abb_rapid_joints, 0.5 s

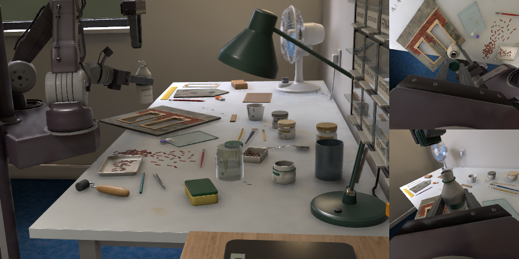R joints -59 25 137 -117 66 163, 449 42 187, 97 2 -26, 2 -100 0, 53. L joints -20 28 44 0 107 151, 431 50 320, -1 -1 -100, -76 -65 1, 29. Torso joints 513. Camera -511 -1544 501, 57 78 -26, 80 -60 -4
T_ROB_R: MoveAbsJ [-58.8,25.4,136.5,-116.6,66.1,163.1], vmax, fine, tool0;
T_ROB_R: g_MoveTo 53.5;
T_ROB_L: MoveAbsJ [-20.1,28.5,44.3,0.4,107.4,151.1], vmax, fine, tool0;
T_ROB_L: g_MoveTo 28.6;
Set_torso [513.1];

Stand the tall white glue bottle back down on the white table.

T_ROB_R: g_MoveTo 43.2;
T_ROB_L: MoveAbsJ [-20.3,28.8,48.2,0.4,103.1,151.3], vmax, fine, tool0;
T_ROB_L: g_MoveTo 18.4;
